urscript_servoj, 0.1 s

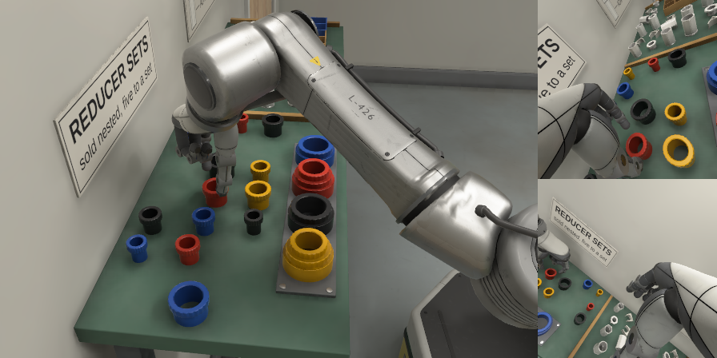R joints 106 51 -60 100 -99 97 -109, 558 -45 314, 0 0 -100, 100 0 0, 104, tips 9 -10 133, 25 112 135, 7 113 135, -11 113 131. L joints 55 44 -32 93 77 -78 -14, 721 183 51, 0 0 -100, -49 87 0, 29, tips 13 -20 134, 17 -82 135, 7 -47 80, -11 -43 72. Torso joints 650. Camera 631 741 469, 2 -79 -61, -100 -2 0
servoj([1.8558, 0.8954, -1.0530, 1.7472, -1.7228, 1.6986, -1.9068]) # right
rq_move(0) # right
set_thumb([0.009, -0.010, 0.133]) # right
set_index([0.025, 0.112, 0.135]) # right
set_middle([0.007, 0.113, 0.135]) # right
set_ring([-0.011, 0.113, 0.131]) # right
servoj([0.9622, 0.7627, -0.5588, 1.6156, 1.3519, -1.3645, -0.2527]) # left
rq_move(185) # left
set_thumb([0.013, -0.020, 0.134]) # left
set_index([0.017, -0.082, 0.135]) # left
set_middle([0.007, -0.047, 0.080]) # left
set_ring([-0.011, -0.043, 0.072]) # left
set_torso([0.650])

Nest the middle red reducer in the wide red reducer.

servoj([0.9444, 0.7568, -0.5649, 1.6115, 1.3398, -1.3479, -0.2638]) # left
rq_move(196) # left
set_thumb([0.013, -0.024, 0.134]) # left
set_index([0.017, -0.079, 0.135]) # left
set_middle([0.007, -0.047, 0.081]) # left
set_ring([-0.011, -0.043, 0.071]) # left
